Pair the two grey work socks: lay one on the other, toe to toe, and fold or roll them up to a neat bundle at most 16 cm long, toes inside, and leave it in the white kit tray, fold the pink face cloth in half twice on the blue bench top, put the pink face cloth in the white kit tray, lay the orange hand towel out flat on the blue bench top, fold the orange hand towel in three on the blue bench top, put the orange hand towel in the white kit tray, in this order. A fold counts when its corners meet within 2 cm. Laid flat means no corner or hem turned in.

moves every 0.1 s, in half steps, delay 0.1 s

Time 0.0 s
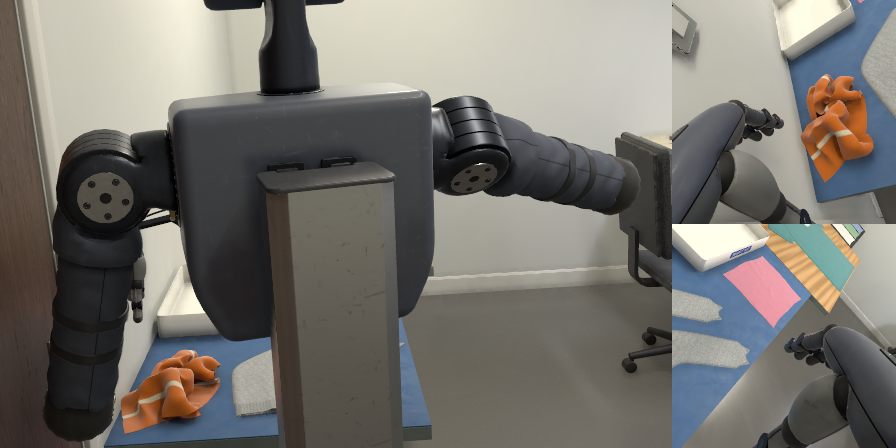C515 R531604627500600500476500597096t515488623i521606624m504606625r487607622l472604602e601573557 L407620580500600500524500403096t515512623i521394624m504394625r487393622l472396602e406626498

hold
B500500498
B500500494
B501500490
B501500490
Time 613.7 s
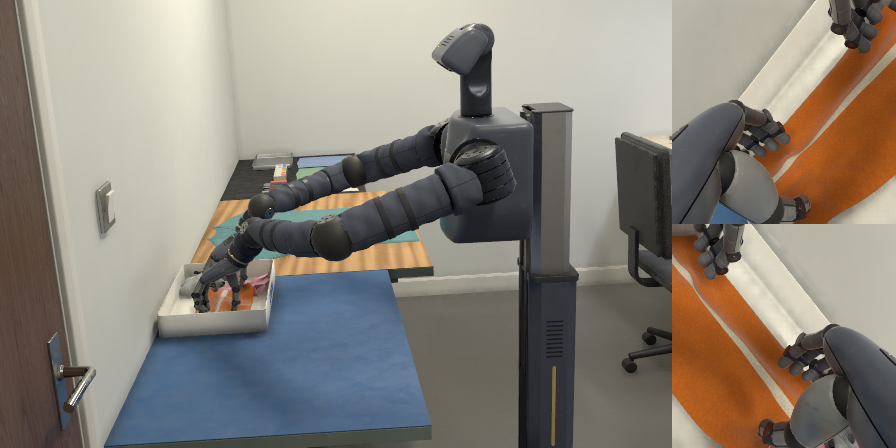C515 R420674757496600501405497468051t515514624i521580625m504580625r487580622l473581609e508615813 L420675715496600495597503474051t515486624i521420626m504420626r488419622l472418609e493615646

R518504501498508499500t500504500i500495500m500495500r500495500l500496500 L514502499503500499500t500496500i500505500m500506500r500505500l500505500
R521504500498508499500t500499500i500499500m500499500 L514502499504500498500t500496500i500504500
R521502500498508499500t501504500i500497500m500499500 L513504498t500496500m500502500r500503500
R518504501499506497500t500500501m500499500 L512506500503500499500t499500500m500501500
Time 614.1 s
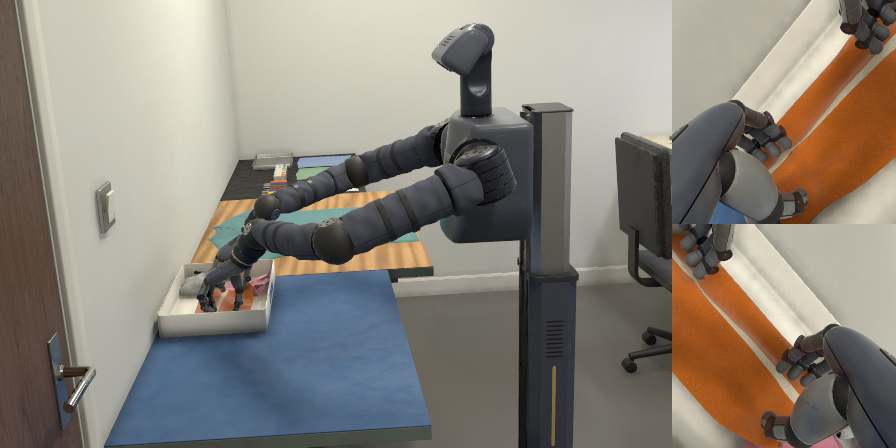C515 R424675757497600500404497473043t515518624i521575625m504576625r487574622l473576609e510616815 L423676715497600497597502474040t515481624i521426626m504426626r488425622l472424609e494616644

R515510502499506497500t501504500i500497500 L510508499503500499500t499500500i500501500
R512514500t500501500i500499500 L507512500
R505516499500502500500t500501500m500498500 L504516500501500498500t500499500
R500516500 L503518499
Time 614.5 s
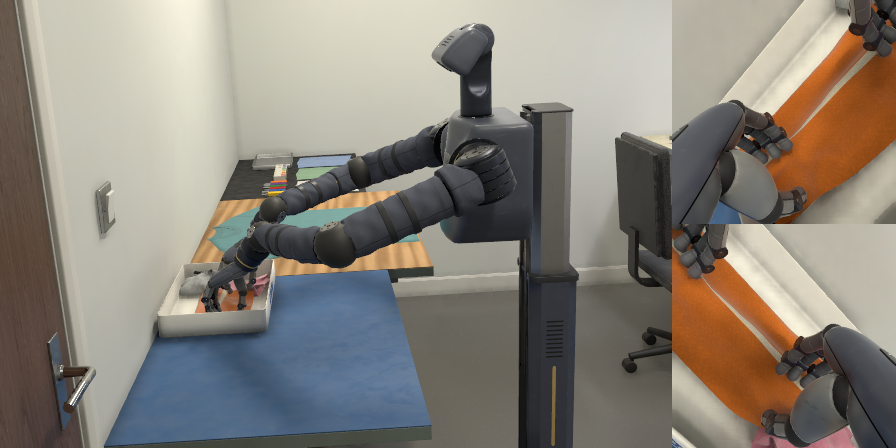C515 R427677757498600500403498477038t515521624i521573625m504575625r487574622l473576609e512617816 L425678715497600499597502474038t515480624i521427626m504427626r488426622l472424609e494618643

R500518500t500499500 L500518500
R501516498 L500514500
L500508500
hold
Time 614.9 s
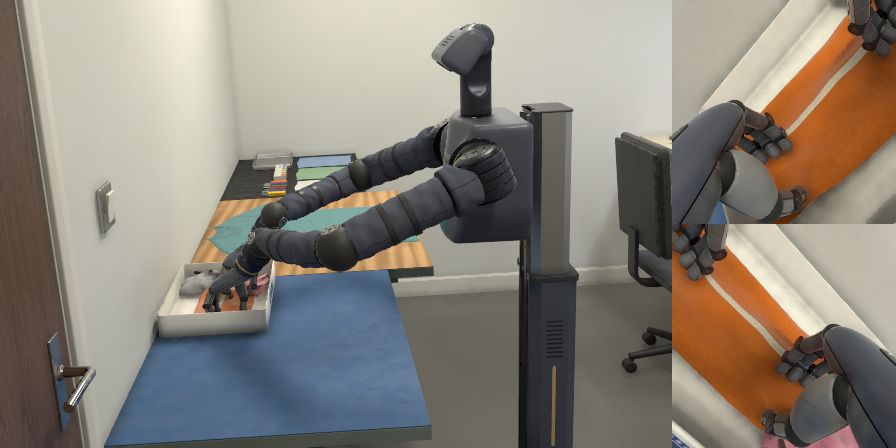C515 R427681757498600500403498477038t515520624i521573625m504573625r487574622l473576609e512619815 L425681715498600499597502474038t515480624i521427626m504427626r488426622l472424609e495619643

hold
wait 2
R499502502 L500504500
R500504500 L500506500
L500508500
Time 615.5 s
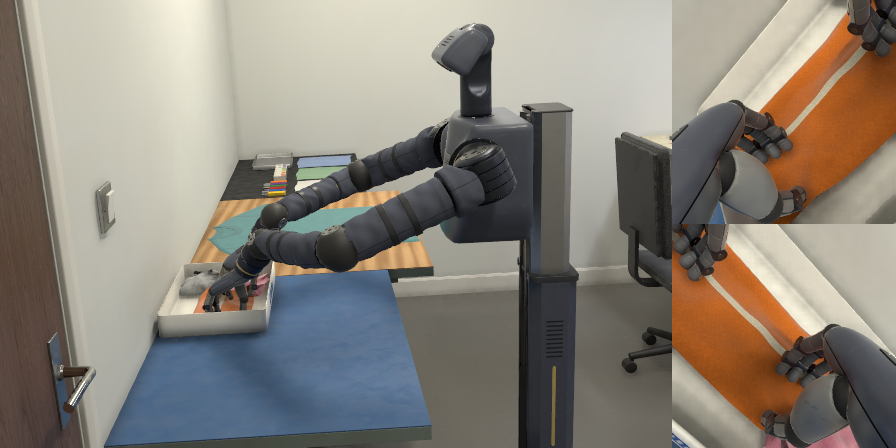C515 R427681757498600500403498477038t515520624i521573625m504573625r487574622l473576609e512619815 L425682715498600499597502475038t515480624i521427626m504427626r488426622l472424609e495620644

R500502500 L500508500
hold
hold
L501508498
hold
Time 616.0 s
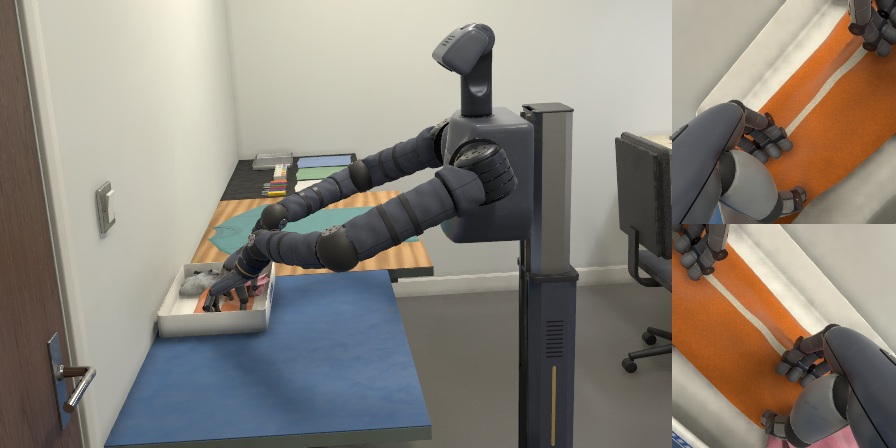C515 R427681757498600500403498477038t515520624i521573625m504573625r487574622l473576609e512619815 L425682715498600499597502474038t515480624i521427626m504427626r488426622l472424609e495620644

R500502500t500505500i500495500m500496500r500495500l500495500 Lt500495500i500506500m500505500r500505500l500505500
R500504500
Ri500495500m500496500r500495500l500495500 L500510500i500506500m500506500r500505500l500505500
R497504501t500504500i500495500m500496500r500495500l500495500 Lt501496500i500506500m500506500r500505500l500505500
Rt500504500i500495500m500496500r500495500l500495500 Lt501496500i500506500m500506500r500505500l500505500
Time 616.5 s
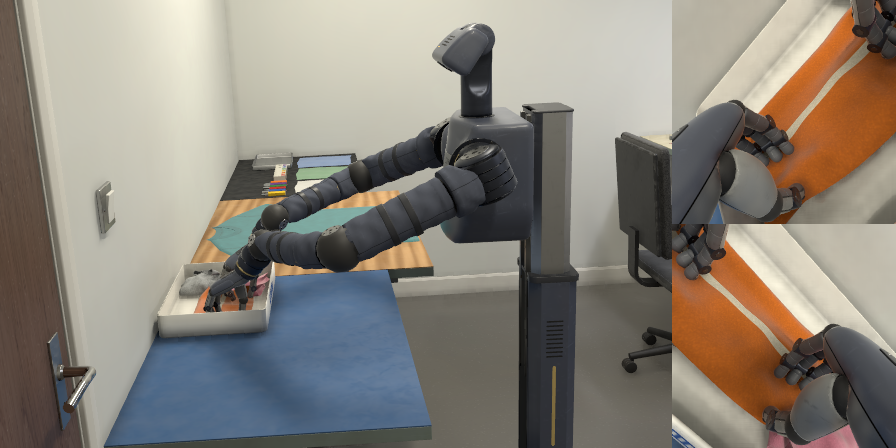C515 R427682757498600500403498477029t515525624i521568625m504569625r487569622l473571609e512619815 L425682715498600499597502475029t514476624i521432626m504432626r488431622l472429609e495620644

R498506499i500495500m500496500r500495500l500495500 L501510498t501496500i500506500m500506500r500505500l500505500
Rt500504500i500494500m500496500r500495500l500495500 Lt501495500i500507500m500506500r500505500l501505500
Rt500505500i500494500m500496500r500495500l500495500 Li500507500m500506500r500505500l501506500
R500508500i500494500m500495500r500494500l500495500 L501512498t500495500i500507499m500506499r500505500l500505500
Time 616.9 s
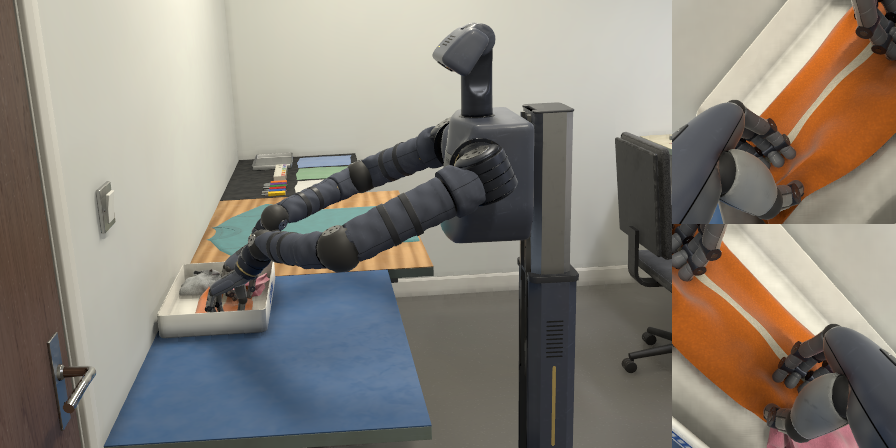C515 R427682757498600500403498477021t515527625i521562626m504564625r487563622l472564609e512619814 L425682715497600499597502474018t515473624i521439626m504440626r488437622l472436609e495620644

Rt500506500i500493500m500495500r500494500l500495500 Lt500495500i500508499m500506499r500505500l500505500
Rt500506499i500493499m500495500r500494500l500495500 Lt500495500i500507500m500506500r500505500l500505500
Rt500507499i500492499m500495500r500494500l500495500 Lt500495500i500506500r500505500l500505500
Rt500507499i500493499m500495500r500494500l500495500 Lt500494500i500507499m500505500r500505500l500505500
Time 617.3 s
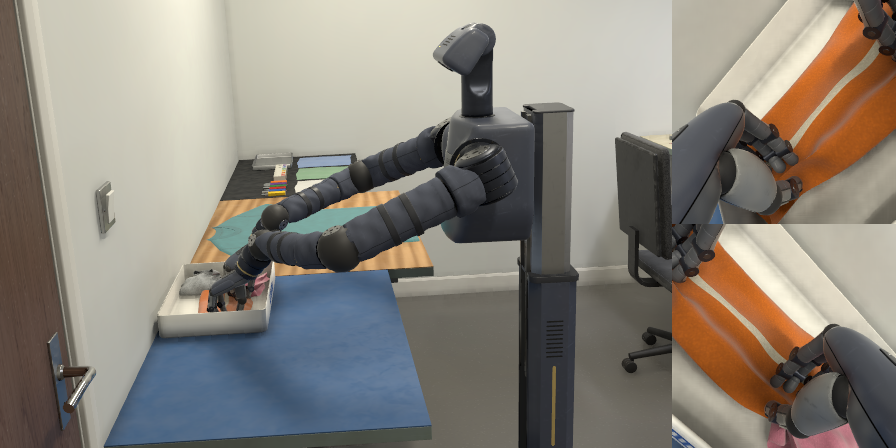C515 R427682757498600500403498477011t515531625i521555626m504559625r487556622l472558609e512619814 L425682715497600499597502474008t515469625i521446626m504446626r488443622l472442609e495620644

Rt500506500i500494499m500495500r500494499l500495500 Lt500493500i500507498m500506499r500506500l500505500
Rt500501500i500494499m500495500r500493499l500495500 Lt500497499i500504499m500504499r500506500l500506500
Rm500495500l500495500 Lt501490497i499507497r500506500l500505500
Rm500495500 Lt501483494i498511496m500505497
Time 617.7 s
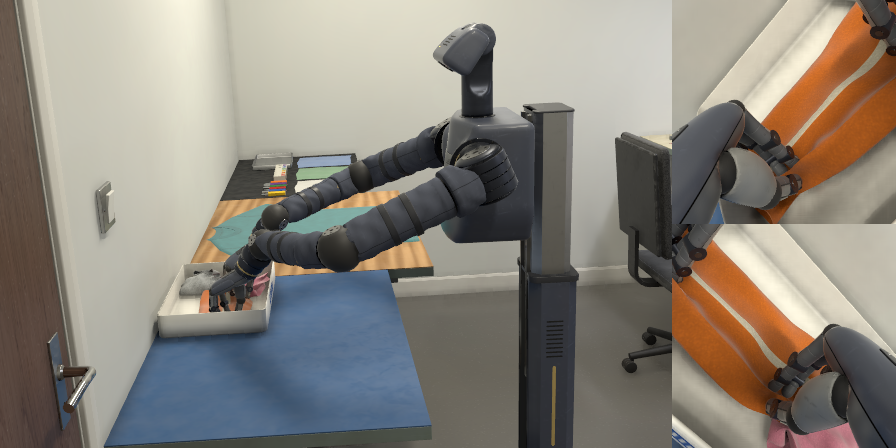C515 R427682757498600500403498477005t515532625i522551626m504553626r487549622l472552609e512619814 L425682715497600499597502474003t515468625i522450626m504449626r487450622l472449610e495620644

R499510502m500495500 Lt502478493i498512495m500506497
Rt500508498i499497499m500499499l501499500
Rt501515496i499494498m500498498
Rt502522493i498491496m500497497
Rt502522493i498490496
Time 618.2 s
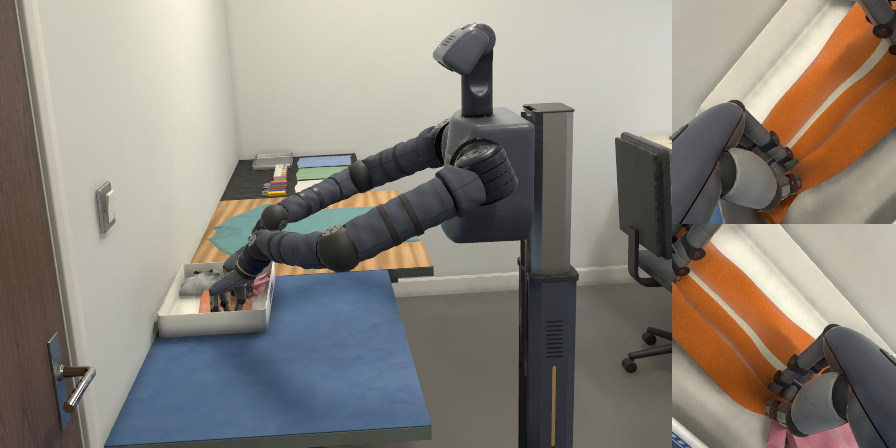C515 R427682757498600500403498477002t515533625i521549625m504551625r487547621l473549609e512619814 L425682715497600499597502474001t515466625i520450625m503451625r487452622l472451609e495620644

Rm500495498
R499512502
hold
R499510502i500490496
Rt502521493
hold
R499512502
Ri500489496
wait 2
